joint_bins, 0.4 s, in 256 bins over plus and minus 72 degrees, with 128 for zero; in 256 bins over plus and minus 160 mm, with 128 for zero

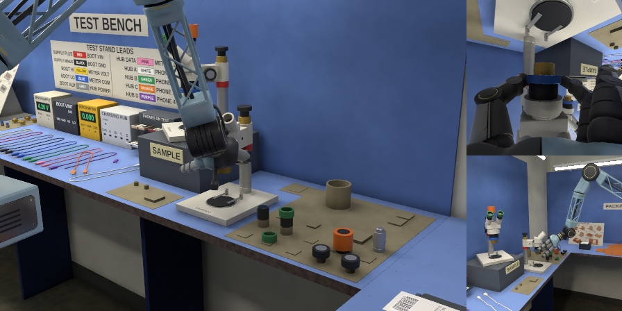R joints 6 49 -5 115 -45 -53 -73, 842 15 152, 78 42 -46, -46 89 1, 58, tips 0 -42 176, 30 108 171, 0 39 178, -30 98 175. Torso joints 624. Base. Camera -323 -855 599, 78 56 -29, 58 -82 -2

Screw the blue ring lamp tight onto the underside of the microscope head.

131 133 122 113 87 117 144 74 128 120 129 128 128 128 128 141 131 128 129 128 128 128 128 128
